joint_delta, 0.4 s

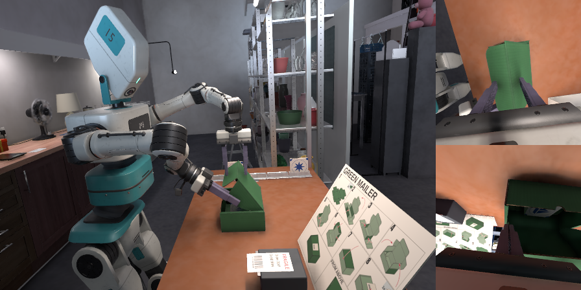R joints 96 20 -122 127 26 -89 124, 488 -74 116, 81 -1 -59, 3 100 3, 2. L joints 111 12 -109 80 113 -81 -27, 491 31 192, -1 0 -100, 100 1 -1, 63. Torso joints 365. Base. Camera 550 -1011 552, -11 97 -23, 99 10 -8

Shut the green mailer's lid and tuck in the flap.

R500501500501499502501498 L524512517526506485519499 B500500500
